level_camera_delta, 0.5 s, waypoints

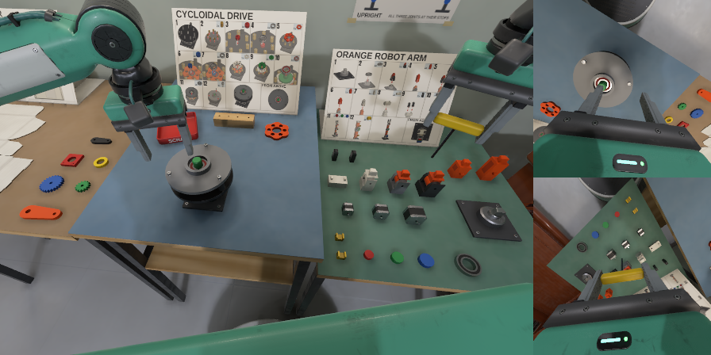R 324 254 325, -1 100 1, -83 -1 56, 71. L -192 319 333, 0 100 0, -98 0 -19, 70. Base. Camera 491, 0 77 64, 100 0 0

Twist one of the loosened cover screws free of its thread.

R500500500500500500490 L521497507501602500500 B500500500
